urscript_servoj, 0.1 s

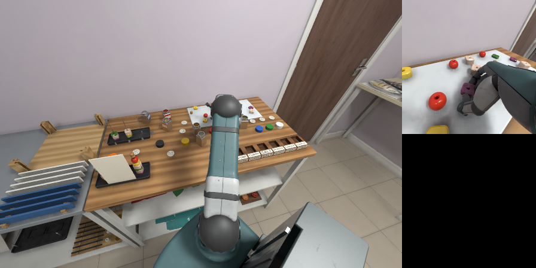R joints 48 50 81 1 45, 578 -529 867, 53 5 -85, 12 -99 2, 17, tips 18 23 106, 18 67 108, 6 44 75. Torso joints 565. Base. Head -42 44. Camera 1 118 1521, 54 -48 -69, -67 -74 0
servoj([0.8422, 0.8695, 1.4191, 0.0132, 0.7907])
rq_move(209)
set_thumb([0.018, 0.023, 0.106])
set_index([0.018, 0.067, 0.108])
set_middle([0.006, 0.044, 0.075])
set_torso([0.565])
set_base([0.000, 0.000, 0.0000])
set_head([-0.7308, 0.7673])

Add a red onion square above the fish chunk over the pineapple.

servoj([0.8420, 0.8736, 1.4187, 0.0098, 0.7897])
rq_move(215)
set_thumb([0.017, 0.025, 0.106])
set_index([0.018, 0.064, 0.107])
set_middle([0.006, 0.044, 0.072])
set_base([0.000, 0.000, 0.0002])
